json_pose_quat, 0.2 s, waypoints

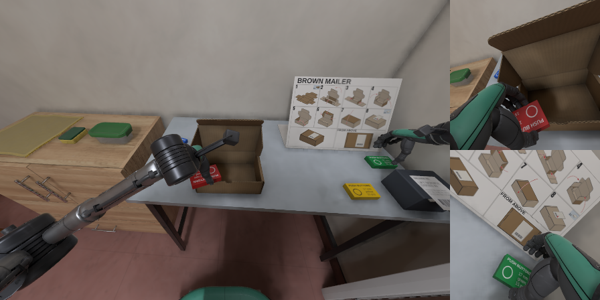R 571 -627 60, 1 -1 -100, 100 -2 1, 75, tips 15 2 124, 21 92 125, 4 92 125, -12 92 122, -27 92 108. L 436 52 113, 9 -25 -96, -94 -35 1, 49, tips 16 -13 124, 21 -77 126, 4 -78 125, -13 -78 121, -27 -77 109. Base. Head 0 34. Camera 157 0 470, 73 0 -69, 0 -100 0
{"right": {"position": [0.571, -0.627, 0.060], "rotation": [0.005, 0.715, 0.699, -0.001], "gripper": 0.075, "thumb": [0.015, 0.002, 0.124], "index": [0.021, 0.092, 0.125], "middle": [0.004, 0.092, 0.125], "ring": [-0.012, 0.092, 0.122], "little": [-0.027, 0.092, 0.108]}, "left": {"position": [0.436, 0.052, 0.113], "rotation": [0.080, 0.813, -0.566, 0.109], "gripper": 0.049, "thumb": [0.016, -0.013, 0.124], "index": [0.021, -0.077, 0.126], "middle": [0.004, -0.078, 0.125], "ring": [-0.013, -0.078, 0.121], "little": [-0.027, -0.077, 0.109]}, "base": [0.000, 0.000, 0.000], "head": [-0.002, 0.601]}

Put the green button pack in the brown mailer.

{"right": {"position": [0.570, -0.628, 0.060], "rotation": [0.009, 0.715, 0.699, 0.000], "gripper": 0.074, "index": [0.021, 0.091, 0.125], "middle": [0.004, 0.091, 0.125], "ring": [-0.012, 0.093, 0.122], "little": [-0.027, 0.094, 0.108]}, "left": {"position": [0.446, -0.048, 0.113], "rotation": [0.095, 0.719, -0.681, 0.098], "gripper": 0.035, "thumb": [0.015, -0.025, 0.123], "index": [0.021, -0.071, 0.125], "middle": [0.004, -0.075, 0.125], "ring": [-0.012, -0.077, 0.122], "little": [-0.027, -0.076, 0.109]}, "base": [-0.001, 0.000, 0.000], "head": [0.002, 0.589]}
